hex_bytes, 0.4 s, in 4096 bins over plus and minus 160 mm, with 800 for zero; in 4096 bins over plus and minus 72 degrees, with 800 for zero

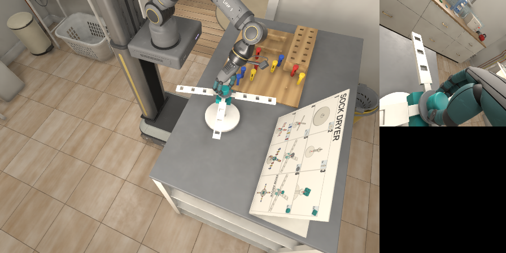R 79 675 532, 1 100 0, -87 0 -49, 24, tips 12 19 104, 18 56 105, 4 56 105. Base. Camera 1717, -6 87 49, 100 7 0

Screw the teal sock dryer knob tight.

80680680D802800822ACA7CB74D82480687C8177F9853812800800800
